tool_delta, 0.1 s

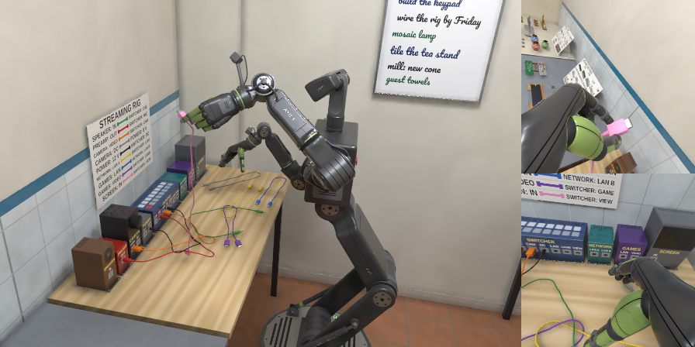R -100 845 1899, -22 88 -42, -87 2 49, 96, tips 15 -12 123, 21 106 124, 4 106 125, -13 107 122, -28 104 102. L -184 387 1186, -80 50 33, 38 0 92, 8, tips 16 -30 124, 16 -60 125, 7 -45 63, -10 -43 56, -22 -42 51. Base. Camera 1826, 2 42 91, 100 -4 0

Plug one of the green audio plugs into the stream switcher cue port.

R500500500500500500500t500500500r500500500l500500500 L501499499500500500492t501486496i502514495m500500500r500500500l500500500 B500500500
